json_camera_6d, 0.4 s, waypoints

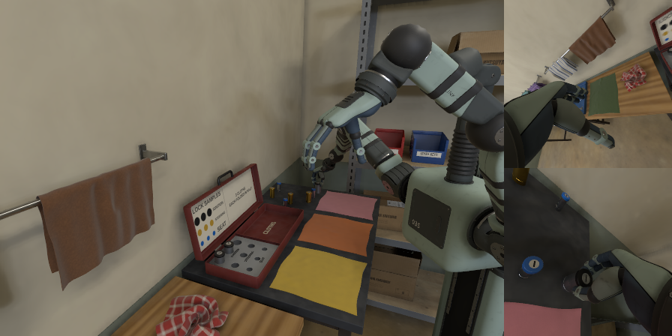R 351 85 1577, 2 95 30, -55 -24 80, 26, tips 13 18 104, 20 57 105, 5 56 105, -8 34 50. L 142 -13 508, 2 95 30, 99 -7 14, 81, tips 13 10 103, 18 -89 104, 3 -89 105, -11 -90 102. Base. Camera 616, -2 -95 -30
{"right": {"position": [0.351, 0.085, 1.577], "rotation": [-0.832, 0.179, -0.525, -0.554, -0.242, 0.796], "gripper": 0.026, "thumb": [0.013, 0.018, 0.104], "index": [0.020, 0.057, 0.105], "middle": [0.005, 0.056, 0.105], "ring": [-0.008, 0.034, 0.050]}, "left": {"position": [0.142, -0.013, 0.508], "rotation": [-0.157, -0.297, 0.942, 0.987, -0.066, 0.144], "gripper": 0.081, "thumb": [0.013, 0.010, 0.103], "index": [0.018, -0.089, 0.104], "middle": [0.003, -0.089, 0.105], "ring": [-0.011, -0.090, 0.102]}, "base": [0.000, 0.000, 0.000]}

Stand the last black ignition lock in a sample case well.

{"right": {"position": [0.352, 0.072, 1.572], "rotation": [-0.832, 0.179, -0.525, -0.555, -0.241, 0.796], "gripper": 0.011, "thumb": [0.013, 0.033, 0.101], "index": [0.019, 0.048, 0.103], "middle": [0.005, 0.049, 0.103], "ring": [-0.008, 0.035, 0.047]}, "left": {"position": [0.142, -0.013, 0.508], "rotation": [-0.157, -0.298, 0.942, 0.987, -0.065, 0.144], "gripper": 0.081, "thumb": [0.013, 0.010, 0.103], "index": [0.018, -0.089, 0.104], "middle": [0.003, -0.089, 0.105], "ring": [-0.011, -0.090, 0.102]}, "base": [0.000, 0.000, 0.000]}
